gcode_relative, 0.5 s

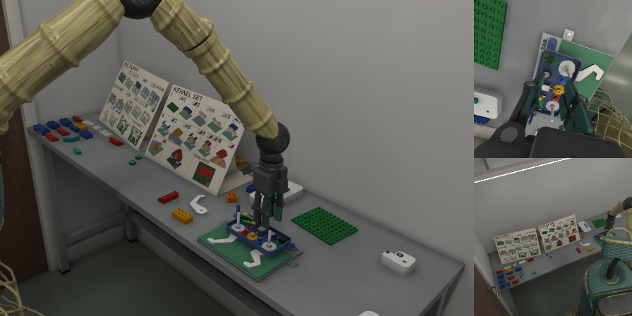R 803 -355 102, 0 -1 -100, -97 -24 0, 39. Base. Camera 169 -1220 781, 47 77 -43, 86 -51 3

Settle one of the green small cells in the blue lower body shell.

G91 G1 X6.2 Y50.1 Z-15.5 A0.2 B0.4 C0.0 S38.8
